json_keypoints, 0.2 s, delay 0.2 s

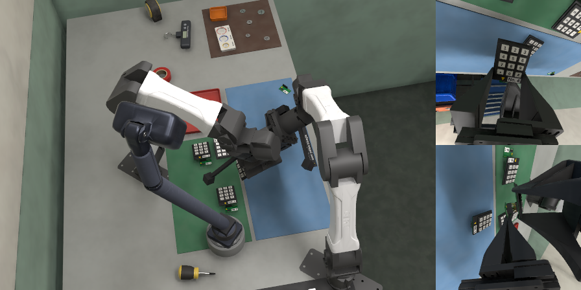R 225 13 98, -51 61 -61, -60 26 76, 1. L 187 28 97, 51 -13 -85, 59 77 23, 50. Camera -444 -389 1316, 43 36 -83, 54 -84 -8
{"right": {"points": [286.3, -60.1, 171.2, 231.4, 10.1, 90.3, 219.1, 15.4, 105.8]}, "left": {"points": [126.3, 43.5, 199.4, 207.7, 54.5, 105.2, 166.2, 0.5, 89.1]}}

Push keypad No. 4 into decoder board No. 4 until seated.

{"right": {"points": [287.3, -59.7, 171.1, 232.8, 10.9, 90.2, 220.8, 16.0, 105.3]}, "left": {"points": [126.7, 43.0, 194.3, 207.8, 50.6, 101.1, 172.8, 4.2, 86.3]}}
